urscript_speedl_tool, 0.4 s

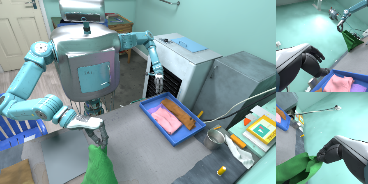R -79 516 319, 44 83 -33, 89 -46 2, 0, tips 15 39 125, 21 48 125, 2 47 126. L 195 652 815, -1 64 -77, -3 77 64, 34, tips 15 -22 124, 21 -71 125, 4 -71 125. Base. Camera 814, 6 64 77, 100 -9 0

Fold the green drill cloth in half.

speedl(in_tool([0.071, 0.102, -0.111, -0.20, 0.02, 0.06]), a=5) # right
rq_move(255) # right
set_thumb([0.000, 0.000, 0.000]) # right
set_index([0.000, 0.000, 0.000]) # right
set_middle([0.000, 0.000, 0.000]) # right
speedl(in_tool([0.056, -0.038, 0.014, 0.05, 0.23, 0.21]), a=5) # left
rq_move(164) # left
set_thumb([0.000, 0.000, 0.000]) # left
set_index([0.000, 0.000, 0.000]) # left
set_middle([0.000, 0.000, 0.000]) # left
set_base([0.000, 0.000, 0.000])
